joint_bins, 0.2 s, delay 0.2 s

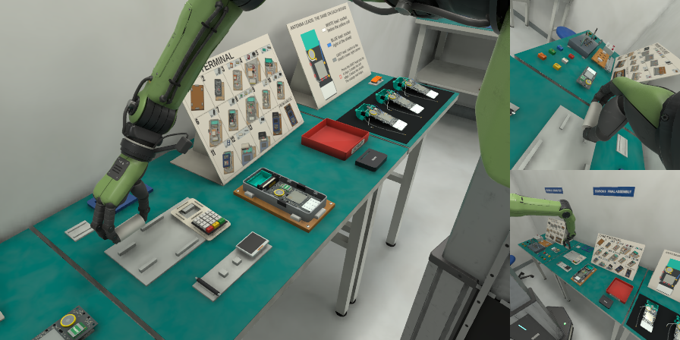R joints -54 78 77 19 68, 271 -558 917, 1 -1 -100, 98 19 1, 52, tips 15 13 124, 24 80 125, 6 80 125, -10 43 56. Torso joints 865. Base. Camera 455 33 1443, -53 -63 -57, -76 65 0

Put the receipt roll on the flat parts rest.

128 128 128 128 128 98 128 128 128 128 128 128 128 128 128 128 128 128 112 128 128 128
